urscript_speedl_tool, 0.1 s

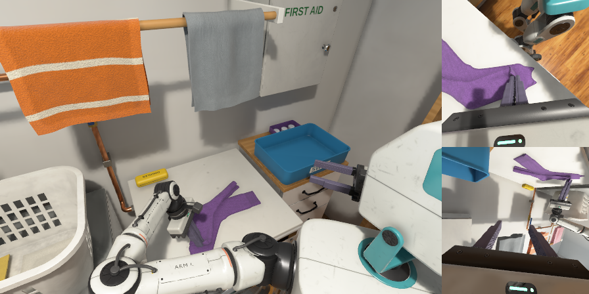R 326 545 585, -89 5 46, -46 1 -89, 76. L -72 779 463, 34 94 -8, -22 0 -98, 3. Base. Camera 808, 0 60 80, 100 -1 0

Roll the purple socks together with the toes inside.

speedl(in_tool([0.000, 0.000, 0.000, 0.00, 0.00, 0.00]), a=5) # right
rq_move(103) # right
speedl(in_tool([0.000, 0.000, 0.000, 0.00, 0.00, 0.00]), a=5) # left
rq_move(254) # left
set_base([0.000, 0.000, 0.00])
